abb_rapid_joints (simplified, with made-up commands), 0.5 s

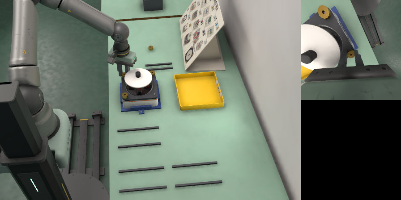R joints -1 46 -71 120 54 57 104, 294 -341 884, -1 0 -100, 42 91 0, 22. Torso joints 483. Base. Camera -815 -398 1912, 67 -3 -74, -8 -100 -3
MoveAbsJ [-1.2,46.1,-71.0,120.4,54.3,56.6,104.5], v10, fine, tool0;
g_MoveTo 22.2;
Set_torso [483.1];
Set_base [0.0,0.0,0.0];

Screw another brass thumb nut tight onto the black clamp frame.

MoveAbsJ [-1.3,46.0,-71.0,120.6,54.7,56.2,104.4], v10, fine, tool0;
g_MoveTo 37.2;
Set_base [0.2,0.0,0.0];
